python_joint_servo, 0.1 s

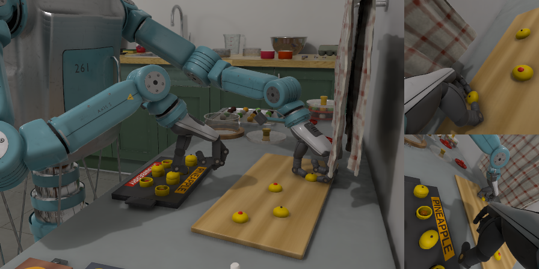R joints 39 29 -45 119 31 -78 20, 465 -83 55, 0 0 -100, 80 59 0, 33, tips 15 14 109, 16 79 110, 7 43 74. L joints 69 5 -57 44 43 -49 9, 689 62 7, 0 0 -100, -91 42 0, 14, tips 17 -24 106, 18 -64 107, 7 -43 74. Torso joints 234. Base. Camera 724 -769 346, -33 90 -27, 94 35 -1
right.servo_j([0.673, 0.512, -0.786, 2.081, 0.539, -1.367, 0.349])
right.gripper.move(0.033)
right.move_thumb(0.015, 0.014, 0.109)
right.move_index(0.016, 0.079, 0.110)
right.move_middle(0.007, 0.043, 0.074)
left.servo_j([1.205, 0.091, -0.992, 0.772, 0.743, -0.847, 0.149])
left.gripper.move(0.014)
left.move_thumb(0.017, -0.024, 0.106)
left.move_index(0.018, -0.064, 0.107)
left.move_middle(0.007, -0.043, 0.074)
torso.move(0.234)
base.move(0.000, 0.000, 0.000)

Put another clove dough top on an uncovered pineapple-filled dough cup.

right.servo_j([0.748, 0.498, -0.760, 1.926, 0.624, -1.307, 0.250])
right.move_index(0.016, 0.080, 0.110)
left.servo_j([1.206, 0.090, -0.992, 0.768, 0.744, -0.846, 0.147])
left.gripper.move(0.011)
left.move_thumb(0.017, -0.027, 0.106)
left.move_index(0.017, -0.063, 0.107)
left.move_middle(0.007, -0.043, 0.071)
